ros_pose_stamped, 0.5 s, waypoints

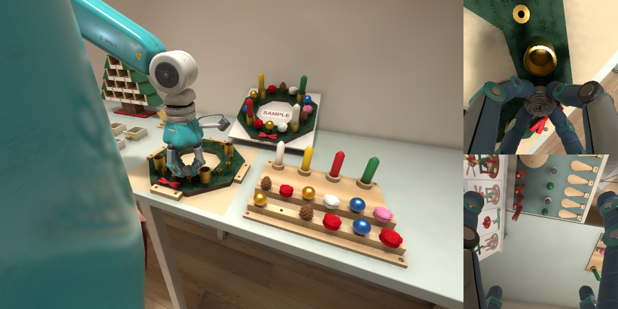R 520 -255 407, 0 0 -100, 0 100 0, 126, tips 0 -73 123, 72 0 123, 0 72 123, -72 0 123. L 250 452 45, 0 0 -100, 36 -93 0, 21, tips 0 17 123, 18 0 123, 0 -18 123, -18 0 122. Base. Head 57 31. Camera 126 75 314, 47 72 -51, 83 -55 0
right_pose: {position: {x: 0.5204, y: -0.2554, z: 0.4067}, orientation: {x: 0.000, y: -1.000, z: 0.000, w: 0.000}}
right_gripper: {position: 0.1261}
right_thumb: {thumb_x: 0.0000, thumb_y: -0.0726, thumb_z: 0.1232}
right_index: {index_x: 0.0724, index_y: 0.0000, index_z: 0.1233}
right_middle: {middle_x: 0.0000, middle_y: 0.0724, middle_z: 0.1233}
right_ring: {ring_x: -0.0724, ring_y: 0.0000, ring_z: 0.1233}
left_pose: {position: {x: 0.2500, y: 0.4517, z: 0.0454}, orientation: {x: -0.983, y: -0.183, z: 0.001, w: 0.002}}
left_gripper: {position: 0.0213}
left_thumb: {thumb_x: 0.0000, thumb_y: 0.0169, thumb_z: 0.1228}
left_index: {index_x: 0.0179, index_y: 0.0000, index_z: 0.1228}
left_middle: {middle_x: 0.0000, middle_y: -0.0178, middle_z: 0.1227}
left_ring: {ring_x: -0.0183, ring_y: 0.0000, ring_z: 0.1222}
base: {forward: 0.0000, left: 0.0000, turn_left: 0.000}
head: {pan: 0.988, tilt: 0.540}

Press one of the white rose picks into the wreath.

right_pose: {position: {x: 0.5206, y: -0.2557, z: 0.4061}, orientation: {x: 0.000, y: -1.000, z: 0.000, w: 0.000}}
right_thumb: {thumb_x: 0.0000, thumb_y: -0.0725, thumb_z: 0.1232}
right_index: {index_x: 0.0723, index_y: 0.0000, index_z: 0.1233}
right_middle: {middle_x: 0.0000, middle_y: 0.0723, middle_z: 0.1233}
left_pose: {position: {x: 0.2502, y: 0.4522, z: 0.0406}, orientation: {x: -0.983, y: -0.182, z: 0.000, w: 0.002}}
left_gripper: {position: 0.0086}
left_thumb: {thumb_x: 0.0000, thumb_y: 0.0096, thumb_z: 0.1191}
left_index: {index_x: 0.0061, index_y: 0.0000, index_z: 0.1170}
left_middle: {middle_x: 0.0000, middle_y: -0.0066, middle_z: 0.1179}
left_ring: {ring_x: -0.0077, ring_y: 0.0000, ring_z: 0.1173}
head: {pan: 0.987, tilt: 0.540}
